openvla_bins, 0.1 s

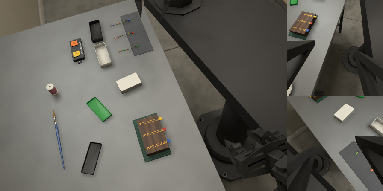R 26 -272 880, -10 94 33, -98 -15 12, 66. L 234 108 632, -32 -17 93, 92 -28 27, 66. Camera 1627, -12 -51 -85

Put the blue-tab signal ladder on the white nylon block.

128 128 128 128 128 128 255 121 126 133 114 130 142 255
